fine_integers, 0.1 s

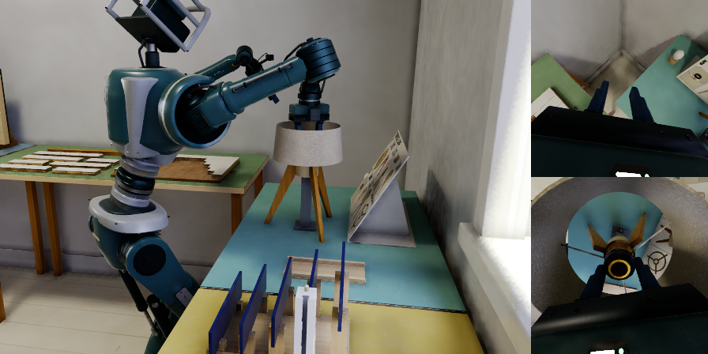R 426 -197 264, 0 0 -100, 96 -29 0, 51. L 622 252 348, 63 -1 -78, -19 -97 -15, 38. Base. Camera -495 -1278 553, 56 79 -27, 82 -58 1
42576,-19679,26392,25180,18739,55,5150,62165,25243,34807,-28697,3572,-10193,3766,0,0,0

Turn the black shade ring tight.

42481,-19751,26301,25288,18523,-67,4249,62145,25229,34836,-28719,3585,-10172,3766,-17,9,-2
